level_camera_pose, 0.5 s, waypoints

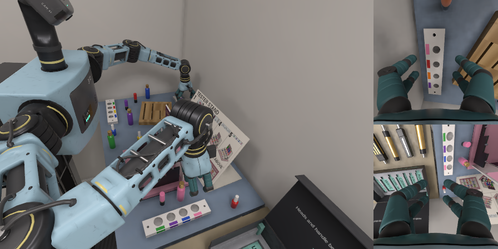R 58 454 335, 14 99 4, -29 0 96, 29, tips 19 -23 131, 19 23 131, -19 23 131, -19 -23 131. L 43 670 1127, 10 99 3, -91 11 -39, 72, tips 18 44 131, 19 -44 131, -19 -44 131, -19 44 131. Base. Camera 767, 4 61 79, 100 -7 0
R515614334514599504471500596029t500500500i500500500m500500500r500500500 L511668532510599503409511461072t500500500i500500500m500500500r500500500 B500500500

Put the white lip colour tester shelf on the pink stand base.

R514614334514599505471500596029 L513677537512599505409513461072
